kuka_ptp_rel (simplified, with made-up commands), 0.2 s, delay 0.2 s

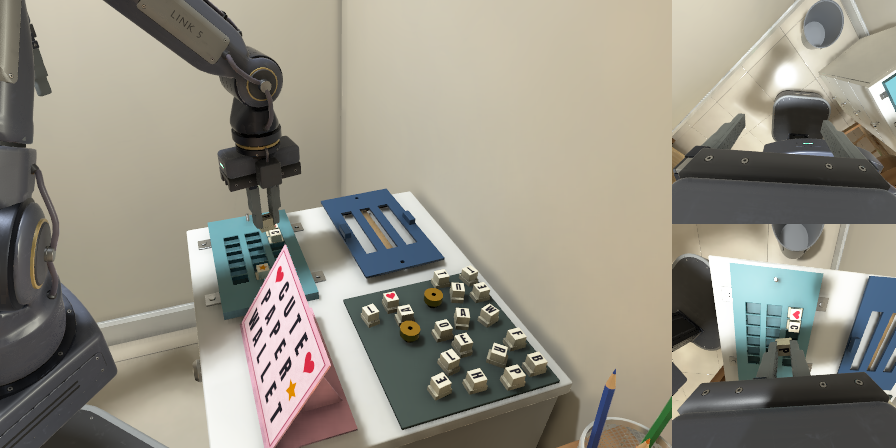R joints -40 40 -64 111 22 45 93, 412 -280 795, -1 -1 -100, 82 -57 -1, 17. L joints -29 7 -9 107 -19 73 26, 368 168 958, 0 0 -100, 0 -100 0, 110. Torso joints 398. Base. Camera -94 -667 1226, 72 37 -58, 46 -89 -1

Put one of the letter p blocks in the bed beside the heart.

R: PTP_REL {A1 0.40, A2 1.46, A3 1.27, A4 0.09, A5 1.40, A6 -1.13, A7 1.17}
R: GRIP(13.0)
